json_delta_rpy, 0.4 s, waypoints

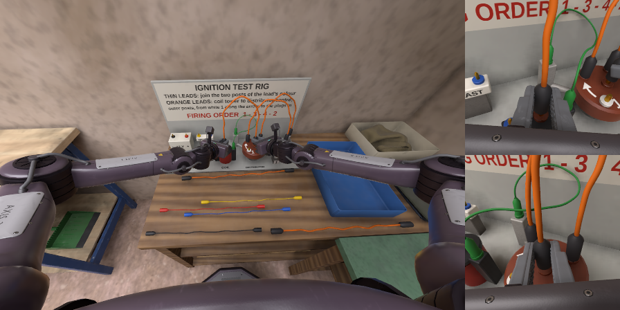R 682 -151 134, 82 38 -42, 42 -91 0, 18. L 666 4 143, 82 -39 -42, -43 -90 0, 19. Base. Head -3 48. Camera 136 -6 645, 66 -4 -75, -6 -100 0

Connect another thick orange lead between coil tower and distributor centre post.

{"right": {"position": {"x": 1.5, "y": 2.0, "z": -23.8}, "rotation": {"roll": -0.4, "pitch": 0.7, "yaw": -0.2}, "grip": 0.00}, "left": {"position": {"x": 1.9, "y": -1.5, "z": -24.1}, "rotation": {"roll": 0.5, "pitch": 1.0, "yaw": 0.0}, "grip": 0.00}}
